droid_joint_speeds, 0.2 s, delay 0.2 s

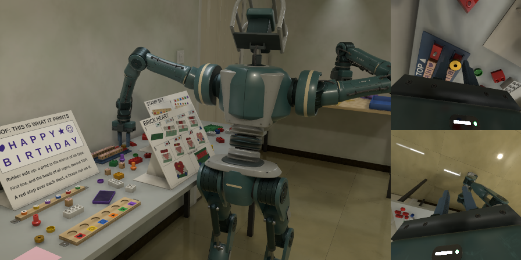R joints 121 71 -91 120 -67 108 114, 339 -300 345, 1 1 -100, -88 -48 -1, 31. L joints 38 118 -105 88 -48 35 -45, 52 675 44, -1 1 -100, 18 -98 -1, 32. Torso joints 375. Base. Camera -1436 -426 633, 87 41 -27, 43 -90 2

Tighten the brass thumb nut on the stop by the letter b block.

[0.00, 0.00, 0.00, 0.00, 0.00, 0.00, 0.00, 0.72, -0.16, -0.03, 0.07, -0.02, 0.16, -0.02, 0.54, 0.71, 0.000, 0.000, 0.000, 0.00]
